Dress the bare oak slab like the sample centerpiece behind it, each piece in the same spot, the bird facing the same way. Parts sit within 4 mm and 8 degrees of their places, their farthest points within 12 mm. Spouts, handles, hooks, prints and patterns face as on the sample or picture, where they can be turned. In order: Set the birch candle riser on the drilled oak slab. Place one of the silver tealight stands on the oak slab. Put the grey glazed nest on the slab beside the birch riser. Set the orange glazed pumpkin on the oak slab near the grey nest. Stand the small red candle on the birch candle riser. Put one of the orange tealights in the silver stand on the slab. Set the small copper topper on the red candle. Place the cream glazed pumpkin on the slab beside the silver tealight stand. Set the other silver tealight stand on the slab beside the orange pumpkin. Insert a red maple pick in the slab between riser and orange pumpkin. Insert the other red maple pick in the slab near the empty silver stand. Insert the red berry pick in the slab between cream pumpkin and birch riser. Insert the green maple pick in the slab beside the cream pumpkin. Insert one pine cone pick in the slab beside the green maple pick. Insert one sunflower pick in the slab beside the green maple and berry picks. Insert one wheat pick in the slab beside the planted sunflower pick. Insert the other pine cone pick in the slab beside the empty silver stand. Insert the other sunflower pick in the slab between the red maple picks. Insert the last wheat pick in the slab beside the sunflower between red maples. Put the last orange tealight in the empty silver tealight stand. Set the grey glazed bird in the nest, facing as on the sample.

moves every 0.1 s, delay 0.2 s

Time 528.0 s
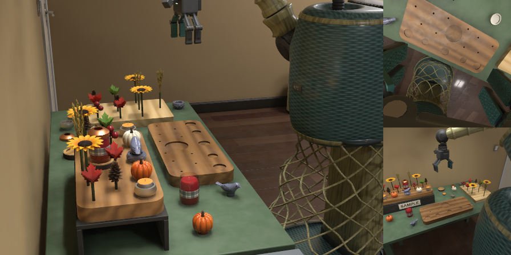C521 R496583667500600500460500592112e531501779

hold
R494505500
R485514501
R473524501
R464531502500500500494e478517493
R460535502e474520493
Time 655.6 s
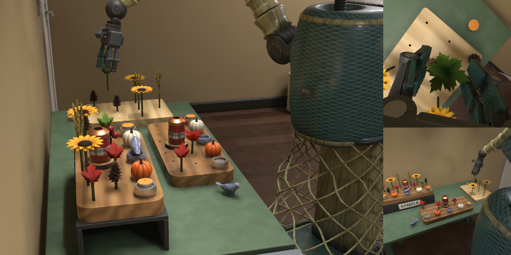C521 R416628763480597484436499577058e524505799

R533497457499486500500e510493501
R536499458499487500500e510493498
R538500459500487499500e509494497
R539501461500487499500e509493493
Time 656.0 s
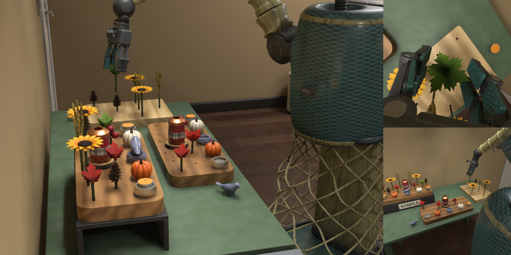C521 R429625744483597480422499562058e529501797

R540504463499487499500e509491488
R542507465499487500500e509490486
R544510468499487500500e510491485
R546512472499487499500e509492486
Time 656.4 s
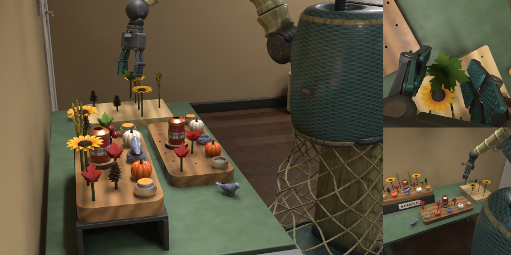C521 R446627727488597477411499545058e533496791

R548515478500488499500e508493488
R548518482500488499500e507494490
R548520485499487499500e504497494
R546520486499488499500e500499497
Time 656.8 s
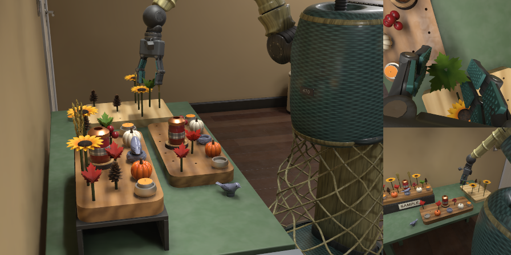C521 R467633716492597476404499527058e538493785

R534519491500492500500e495501497
R520518495500495500500e491504496
R508511497
hold
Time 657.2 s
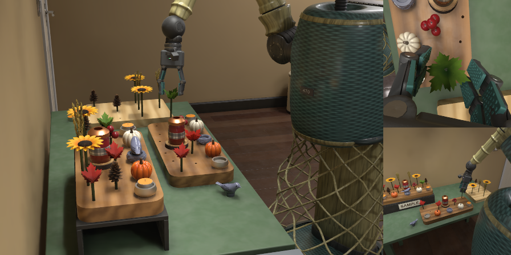C521 R484641711496597475401499513058e536493782

hold
hold
hold
hold
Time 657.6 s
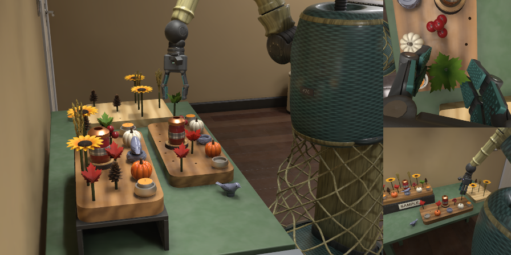C521 R485643711497597474401500512058e536493782

R500501501
hold
hold
hold
